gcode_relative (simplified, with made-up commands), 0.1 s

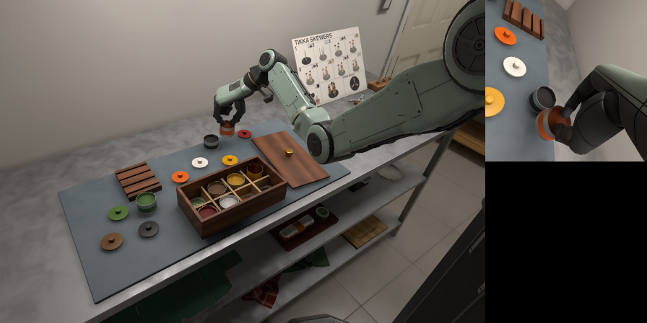R 609 -406 102, 11 -15 -98, 92 39 4, 2, tips 21 40 145, 22 72 147, 8 52 89, -13 48 80. Base. Camera 255 468 704, 24 -73 -64, -93 -35 5

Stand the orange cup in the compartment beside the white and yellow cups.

G91 G1 X-9.8 Y14.5 Z13.2 A0.0 B0.0 C0.0 S63.4
M100 (thumb) 0.0 -2.5 -0.7
M100 (index) 0.0 2.5 -0.7
